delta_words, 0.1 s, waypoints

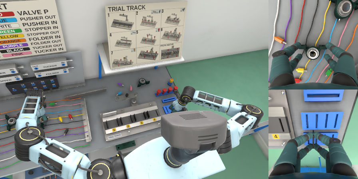R 426 1042 509, 0 100 -1, 95 0 31, 0, tips 18 -6 130, 19 7 130, -19 6 130, -19 -7 130. L -386 1052 410, -16 98 -13, -64 0 77, 64, tips 19 40 131, 19 -40 131, -19 -40 131, -19 40 131. Base. Camera 1107, 13 84 52, 99 -15 0

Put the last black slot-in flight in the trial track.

R left 79 tipaway 0 open 1t500525483i500463471m500463470r500536472 L left 1 tipaway 0 open 1t500500500i500500500m500500500r500501500 B500500500
